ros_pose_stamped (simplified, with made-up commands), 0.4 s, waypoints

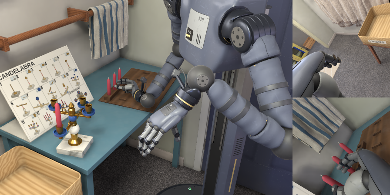R 244 -503 101, 77 -64 -4, -64 -77 -1, 34, tips 15 22 125, 23 71 125, 6 72 126, -10 40 66, -22 39 60. L 386 278 313, 0 0 -100, -100 0 0, 96, tips 15 12 123, 21 -105 124, 4 -107 125, -13 -107 122, -28 -104 102. Base. Camera 735 935 882, -36 -79 -49, -91 40 3
right_pose: {position: {x: 0.2438, y: -0.5035, z: 0.1013}, orientation: {x: 0.676, y: -0.249, z: 0.653, w: 0.234}}
right_gripper: {position: 0.0340}
right_thumb: {thumb_x: 0.0148, thumb_y: 0.0224, thumb_z: 0.1245}
right_index: {index_x: 0.0235, index_y: 0.0712, index_z: 0.1252}
right_middle: {middle_x: 0.0062, middle_y: 0.0717, middle_z: 0.1257}
right_ring: {ring_x: -0.0099, ring_y: 0.0399, ring_z: 0.0661}
right_little: {little_x: -0.0216, little_y: 0.0390, little_z: 0.0599}
left_pose: {position: {x: 0.3865, y: 0.2784, z: 0.3126}, orientation: {x: -0.706, y: 0.708, z: 0.001, w: 0.000}}
left_gripper: {position: 0.0960}
left_thumb: {thumb_x: 0.0150, thumb_y: 0.0123, thumb_z: 0.1230}
left_index: {index_x: 0.0211, index_y: -0.1049, index_z: 0.1245}
left_middle: {middle_x: 0.0042, middle_y: -0.1066, middle_z: 0.1254}
left_ring: {ring_x: -0.0126, ring_y: -0.1069, ring_z: 0.1215}
left_little: {little_x: -0.0282, little_y: -0.1044, little_z: 0.1022}
base: {forward: 0.0000, left: 0.0000, turn_left: 0.000}

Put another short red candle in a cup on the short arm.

right_pose: {position: {x: 0.2783, y: -0.5317, z: 0.1002}, orientation: {x: 0.676, y: -0.246, z: 0.653, w: 0.238}}
right_thumb: {thumb_x: 0.0147, thumb_y: 0.0225, thumb_z: 0.1245}
right_index: {index_x: 0.0234, index_y: 0.0716, index_z: 0.1252}
right_ring: {ring_x: -0.0100, ring_y: 0.0398, ring_z: 0.0661}
right_little: {little_x: -0.0214, little_y: 0.0390, little_z: 0.0600}
left_thumb: {thumb_x: 0.0150, thumb_y: 0.0120, thumb_z: 0.1231}
left_index: {index_x: 0.0210, index_y: -0.1050, index_z: 0.1242}
left_middle: {middle_x: 0.0045, middle_y: -0.1058, middle_z: 0.1246}
